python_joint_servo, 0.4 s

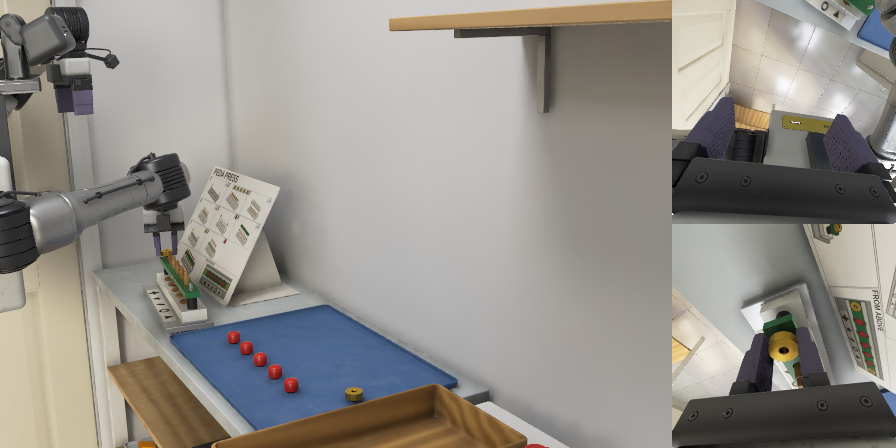R joints 96 -18 -104 55 104 -80 8, 520 202 105, 0 0 -100, 89 -46 0, 28. L joints 132 38 -78 112 138 -109 86, 309 140 468, 0 0 -100, 0 -100 0, 94. Torso joints 291. Base. Camera -292 -1592 596, 58 78 -22, 80 -60 -3
right.servo_j([1.672, -0.308, -1.819, 0.961, 1.813, -1.401, 0.140])
right.gripper.move(0.028)
left.servo_j([2.308, 0.658, -1.358, 1.952, 2.404, -1.897, 1.506])
left.gripper.move(0.094)
torso.move(0.291)
base.move(0.000, 0.000, 0.000)

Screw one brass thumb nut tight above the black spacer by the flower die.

right.servo_j([1.703, -0.325, -1.881, 0.944, 1.886, -1.366, 1.026])
right.gripper.move(0.000)
left.servo_j([2.306, 0.659, -1.358, 1.953, 2.402, -1.897, 1.505])
